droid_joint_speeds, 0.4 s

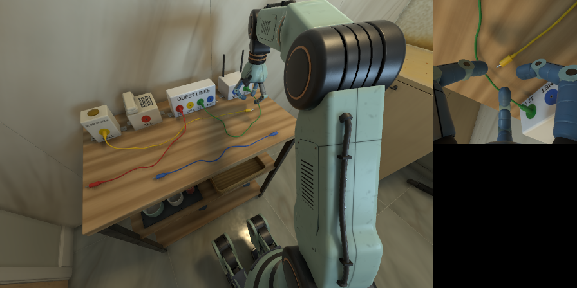R joints 22 20 69 5 80 -29, 524 -194 71, -4 0 -100, 99 10 -4, 39, tips 0 -33 136, 22 13 133, -21 12 133. Torso joints 22. Base. Camera 90 177 460, 56 -28 -78, -44 -90 0

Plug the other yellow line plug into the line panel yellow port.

[0.00, 0.05, -0.03, 0.02, -0.07, 0.42, 0.78, 0.000, 0.000, 0.007, -0.003, -0.002, 0.000, 0.003, -0.001, 0.001, 0.000, 0.000, 0.000, 0.000]
